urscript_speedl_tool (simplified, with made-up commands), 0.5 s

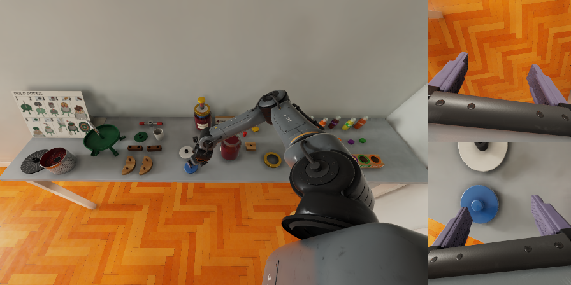R -92 809 466, -22 92 33, 83 0 56, 94. L -503 725 -239, -7 99 13, 30 -10 95, 94. Base. Head -68 54. Camera 875, 0 81 59, 100 0 0

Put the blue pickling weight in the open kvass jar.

right: speedl(in_tool([-0.001, -0.018, 0.082, 0.00, 0.01, 0.00]), a=5)
right: rq_move(109)
left: speedl(in_tool([0.000, 0.000, 0.000, 0.00, 0.00, 0.00]), a=5)
left: rq_move(0)
set_base([0.000, 0.000, 0.000])
set_head([0.00, 0.00])
